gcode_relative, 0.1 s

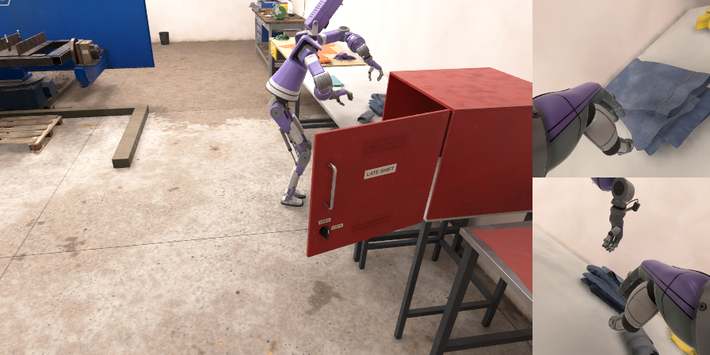R 334 -112 906, 55 32 -77, 67 38 64, 41, tips 15 19 124, 21 75 125, 4 75 125, -13 76 122. L 540 122 1002, 0 0 -100, -100 -5 0, 41, tips 15 -19 124, 21 -75 125, 4 -75 125, -13 -76 122. Base. Camera 97 -2673 1742, -11 86 -50, 99 12 0

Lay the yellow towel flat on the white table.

T1 G91 G1 X0.0 Y0.0 Z0.0 A0.0 B0.0 C0.0 S40.9
M100 (base) 2.9 -11.2 -0.3
